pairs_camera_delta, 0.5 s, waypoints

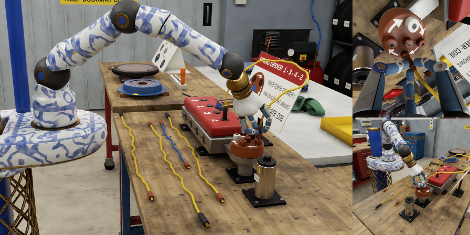R 259 36 1318, 42 72 55, 66 -66 36, 15, tips 0 -13 143, 15 5 144, -16 6 145. Base. Camera 1437, 2 -95 -31

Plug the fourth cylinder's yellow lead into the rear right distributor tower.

position x=+6 y=-14 z=-3 rotation rx=-7.6 ry=-3.3 rz=+10.2 grip=+11 thumb thumb_x=+0 thumb_y=-8 thumb_z=+3 index index_x=+3 index_y=+4 index_z=+2 middle middle_x=-2 middle_y=+5 middle_z=+2 | base forward=+0 left=+0 turn_left=+0.0
